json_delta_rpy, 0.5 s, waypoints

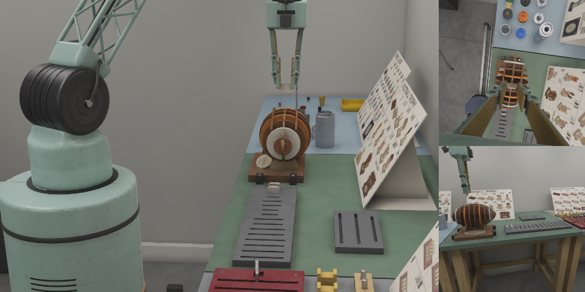R 746 -435 268, -1 2 -100, -1 -100 -2, 31. Base. Camera -1321 -517 700, 95 13 -29, 13 -99 -3

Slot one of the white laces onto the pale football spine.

{"arm": {"position": {"x": 3.6, "y": -0.3, "z": -30.5}, "rotation": {"roll": -0.1, "pitch": -0.6, "yaw": 0.0}, "grip": 0.00}}
